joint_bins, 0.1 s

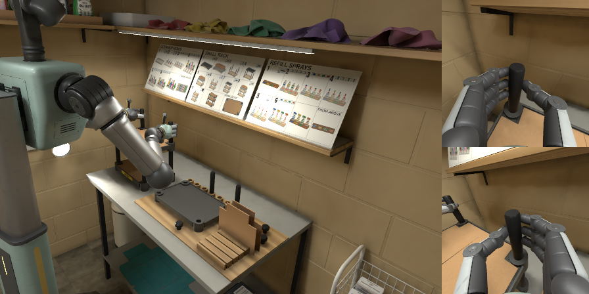R joints 21 31 -51 107 21 -31 123, 667 -70 1104, 94 31 -16, 31 -95 -3, 18, tips 0 -20 144, 23 15 147, 0 16 147, -23 16 146. L joints 36 36 -58 93 30 -43 133, 762 230 1104, 97 9 -21, 9 -100 -2, 18, tips 0 19 144, 23 -17 146, 0 -17 146, -23 -17 146. Torso joints 881. Base. Camera -536 -1035 1619, 82 44 -37, 49 -87 6

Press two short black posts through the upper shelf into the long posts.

128 128 128 128 128 128 128 7 128 128 128 128 128 128 128 128 128 128 128 128 128 128 128 127 128 128 128 7 128 128 128 128 128 128 128 128 128 128 128 128 128 128 128 128
